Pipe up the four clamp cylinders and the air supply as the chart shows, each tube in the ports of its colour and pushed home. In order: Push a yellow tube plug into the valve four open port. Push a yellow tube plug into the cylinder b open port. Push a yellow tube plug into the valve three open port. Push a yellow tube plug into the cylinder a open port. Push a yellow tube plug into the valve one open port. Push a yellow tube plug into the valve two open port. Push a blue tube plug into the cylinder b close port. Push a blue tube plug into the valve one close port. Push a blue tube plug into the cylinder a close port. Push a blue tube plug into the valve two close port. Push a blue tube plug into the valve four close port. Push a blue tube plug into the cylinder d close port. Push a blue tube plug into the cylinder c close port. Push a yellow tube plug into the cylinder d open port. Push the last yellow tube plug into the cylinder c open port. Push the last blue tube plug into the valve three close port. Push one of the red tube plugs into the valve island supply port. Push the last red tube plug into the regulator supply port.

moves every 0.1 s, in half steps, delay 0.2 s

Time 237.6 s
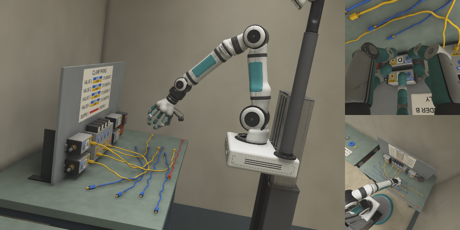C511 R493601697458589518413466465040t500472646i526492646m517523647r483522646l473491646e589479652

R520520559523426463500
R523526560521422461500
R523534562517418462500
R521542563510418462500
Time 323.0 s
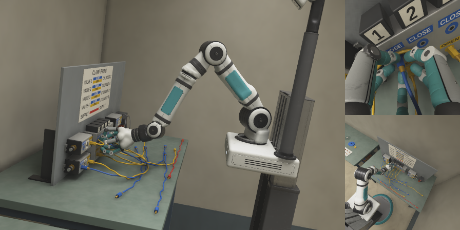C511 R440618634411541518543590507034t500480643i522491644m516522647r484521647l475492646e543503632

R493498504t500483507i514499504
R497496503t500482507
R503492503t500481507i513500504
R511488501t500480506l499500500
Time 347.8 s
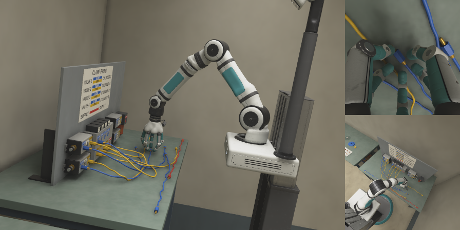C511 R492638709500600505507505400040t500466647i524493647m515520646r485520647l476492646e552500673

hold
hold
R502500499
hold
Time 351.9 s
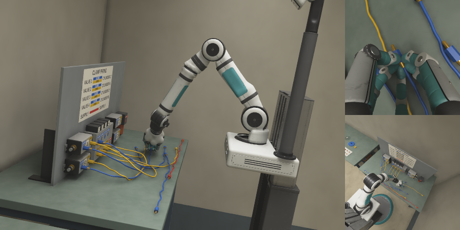C511 R492636708491578562503562422011t500481641i512494647m509506645r492506646l488494647e548499658

R502496501504500501500t500506498i473511481m483483484r517482483l526512482
R502488499517500502500t500515491i462515465m476473470r524472468l538516467
R503480497525502501500t500520487i456517456m473469461r528468459l543518457
R501474496521502502500i456518454m473469460r528468458l543519455
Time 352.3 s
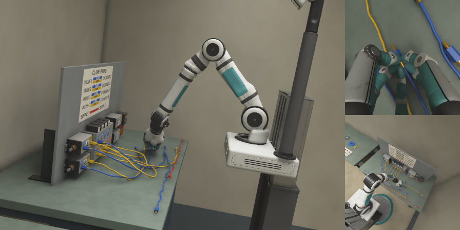C511 R493635708491575566503566425006t500486640i511493648m508505645r492505646l488493647e547499656

R501474498513500503500i459517457m475470462r527469460l540519457
R502478501
R502484501t500496504i485509490m491492493r511491492l515509490
R502490501t500507497i470514474m482480478r520479476l530515474
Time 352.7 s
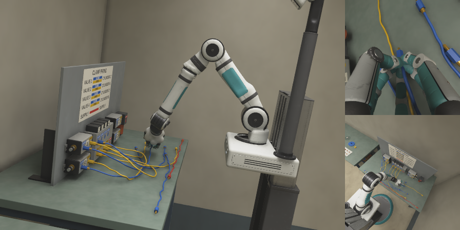C511 R492630708490567574502574433000t500489639i508494647m506503644r494503645l492493646e547499654

Rt500517488i460517456m475471461r526470458l539519457
Rt500498502i483509489m489490492r512489490l516510489
Rt500508495i468514473m480478477r521477475l531515474
R502492501t500498502i484509489m490491492r512490490l516509489
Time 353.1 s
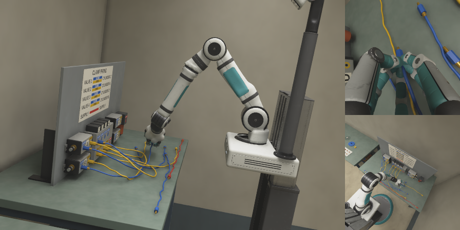C511 R493629708490567574502574433001t500489640i508494647m506503644r494503645l492493647e548498653

R501470498497498505500t500510494i469514472m480478476r521477474l531515473
R499446490490494509500t500519486i459517455m475470460r527468457l540519456
R494428477476488511500t500499501i483509488m489490491r513489490l516510489
R491424465461480511500t500510494i468514472m480478476r521476474l531515473
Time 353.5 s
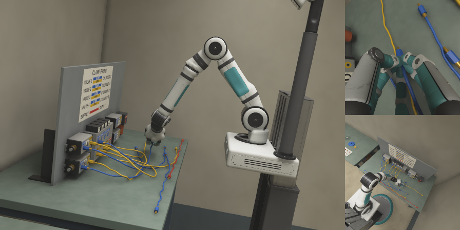C511 R492625707488568573501573432002t500489640i508494647m506504645r493504646l492494647e554493653

R487432454458470514500t500519486i458517455m474469460r527468457l541519456
R483446445459464517500
R482462451469466517500
R484476463479472516500r528468457
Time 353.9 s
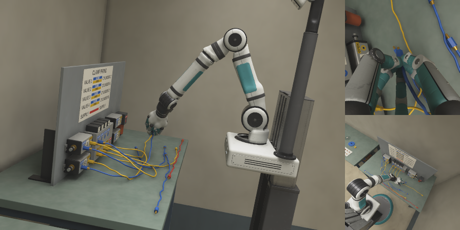C511 R489611697471582549509554416001t500490640i508494647m506504645r493503646l491494647e576482651

R487486468485476514500
R490490470485478514500
R486488464486476518500
R478486448489466528500
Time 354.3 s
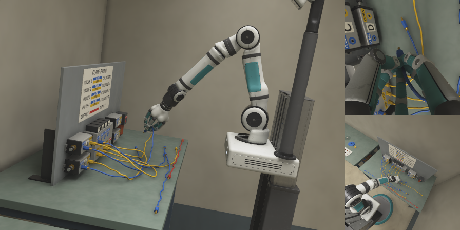C511 R485606687451583527522542412000t500490640i508494647m506504645r493503646l491494647e583480651

R471488433493458535500
R474494437499464535500
R478498450506472531500
R477500454510474530500
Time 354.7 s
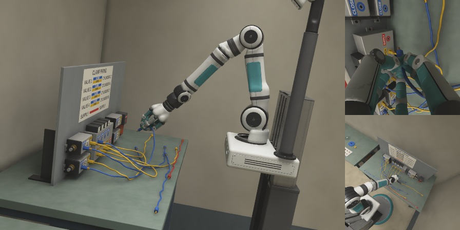C511 R478603674429570508535544418000t500490640i508494647m505504645r493503646l491494647e584480650

R471504446517474533500
R466510437528476534500
R461516432537478536500
R458524429545480535500
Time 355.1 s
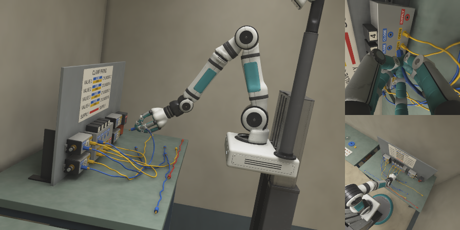C511 R471603662414551502537564432000t500490640i508494647m505504645r493503646l491494647e575483651

R452534430548484532500
R445544436549488526500
R449550452534492518500
R460548474515496508500
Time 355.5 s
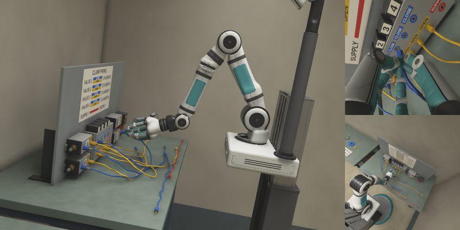C511 R460610648405530505526589463000t500490640i508494647m505504645r493503646l491494647e552494645

R475532490
R491512498500500500500
hold
hold
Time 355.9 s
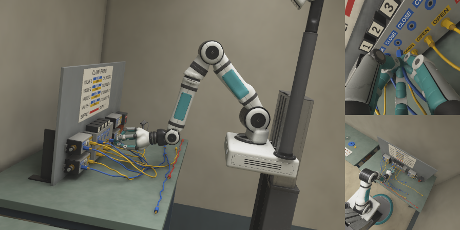C511 R454617644404526505523593470000t500490640i508494647m505504645r493503646l491494647e542503642

hold
R499498502
R487496506501498502500
R479496508501496504500
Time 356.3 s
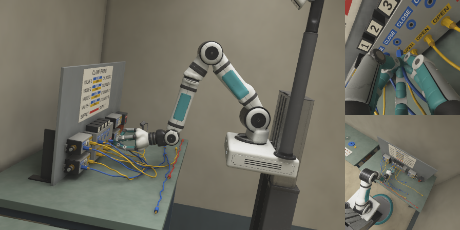C511 R454617644404526505523592470000t500490640i508494647m505504645r493503646l491494647e542503642

R479496508
R486496504
R492496502
R494498502
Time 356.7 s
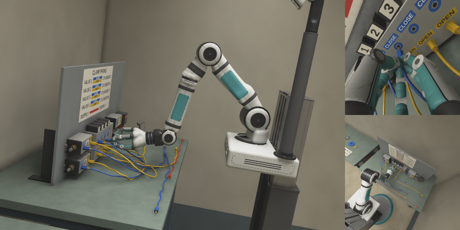C511 R449617645403525504523593471000t500490640i508494647m505504645r493503646l491494647e541504643

R494500502
R494500502
hold
Rl541518455
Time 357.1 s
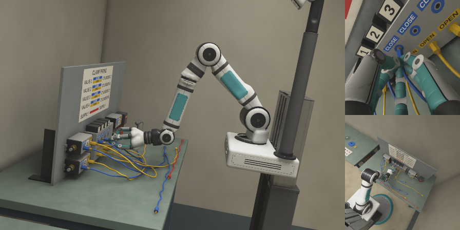C511 R448617645403524504522593471000t500490640i508494647m505504645r493502646l491494647e540505643

hold
hold
R493496504
R489496505
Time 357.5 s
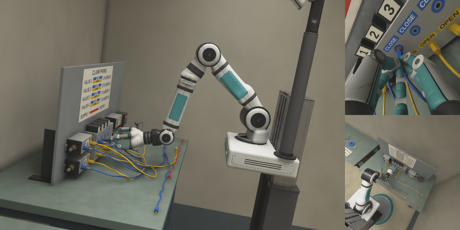C511 R448617645403525504523593471000t500492639i508494647m505504645r493503646l491494647e540505643

R487496506
R485496504
R483496505
R479496506
